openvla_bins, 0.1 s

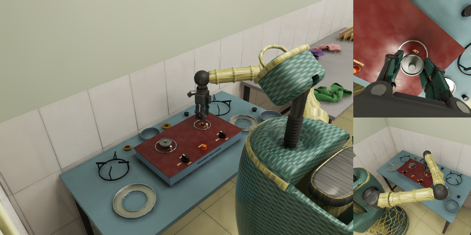R 149 -20 1679, 5 83 55, 52 -50 69, 51. Base. Camera 1080, -6 -83 -56

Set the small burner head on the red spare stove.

128 129 129 128 128 128 103 128 128 128
